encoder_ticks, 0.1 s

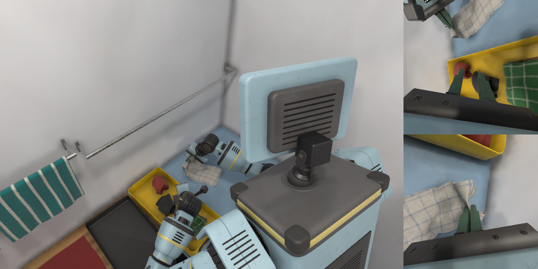R joints 62 -13 -27 64 12 -74 84, 634 50 75, 44 32 -84, 68 50 54, 3. L joints 36 44 -38 136 15 -77 -44, 451 193 127, 71 -16 -68, -67 14 -73, 30. Torso joints 456. Base. Camera -122 456 1099, 60 -39 -70, -52 -85 2
2755,1905,1744,2780,2187,1204,3009,3,2459,2552,1614,3598,2216,1166,1542,30,456,0,0,2048

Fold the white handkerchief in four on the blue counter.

2776,1901,1737,2738,2193,1223,3018,3,2460,2552,1614,3599,2216,1166,1542,30,456,0,0,2048
